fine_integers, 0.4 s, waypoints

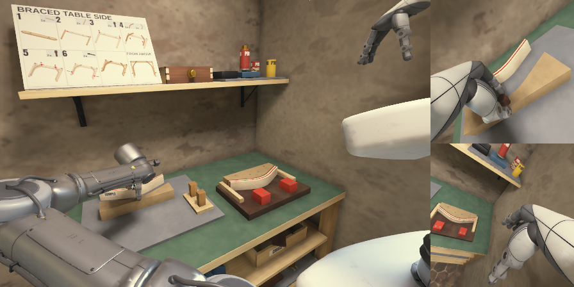R 469 -321 560, 0 0 -100, 100 0 0, 104, tips 9 -10 133, 25 112 135, 7 113 135, -11 113 131. L 723 450 77, 0 0 -100, -95 -32 0, 17, tips 15 -28 134, 16 -74 135, 7 -47 80, -11 -44 71. Base. Camera -45 267 525, 93 -18 -32, -20 -98 -3
46857,-32101,56025,-22192,-22206,18,10370,876,-999,13307,2489,11226,13491,651,11269,13534,-1137,11309,13134,72316,44970,7679,25494,-18302,-36,1682,1476,-2753,13430,1607,-7437,13528,682,-4674,7962,-1067,-4361,7121,0,0,0

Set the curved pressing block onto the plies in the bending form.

46875,-32100,56021,-22182,-22196,21,10370,877,-993,13308,2491,11222,13493,655,11266,13535,-1140,11305,13136,72348,44992,7693,25505,-18306,-41,880,1593,-3357,13431,1607,-6937,13528,658,-4759,7961,-1068,-4367,7042,8,2,-3
